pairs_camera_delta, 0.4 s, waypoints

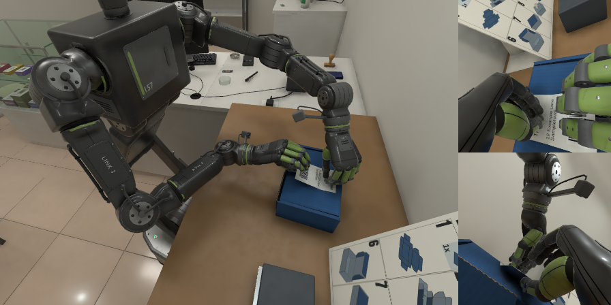R 205 35 643, 85 53 7, 41 -57 -71, 29, tips 16 23 125, 21 67 125, 4 67 125, -13 67 121, -28 69 109. L 278 70 636, 2 69 73, -23 -70 67, 0, tips 16 -39 123, 21 -53 124, 4 -54 123, -12 -58 122, -28 -60 109. Base. Camera 609, -6 -69 -72

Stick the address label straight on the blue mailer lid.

R: position x=-29 y=-9 z=+9 rotation rx=+0.1 ry=-0.2 rz=+0.0 grip=-2 thumb thumb_x=-1 thumb_y=+3 thumb_z=-1 index index_x=+0 index_y=+0 index_z=+0 middle middle_x=+0 middle_y=+0 middle_z=+0 ring ring_x=+0 ring_y=-1 ring_z=+0 little little_x=+0 little_y=+0 little_z=+0 | L: position x=+0 y=+9 z=+12 rotation rx=+0.5 ry=-0.2 rz=+0.1 thumb thumb_x=+1 thumb_y=-6 thumb_z=-1 index index_x=+0 index_y=+0 index_z=+1 middle middle_x=+0 middle_y=-1 middle_z=+1 little little_x=+0 little_y=+0 little_z=+0 | base forward=+0 left=+0 turn_left=+0.0
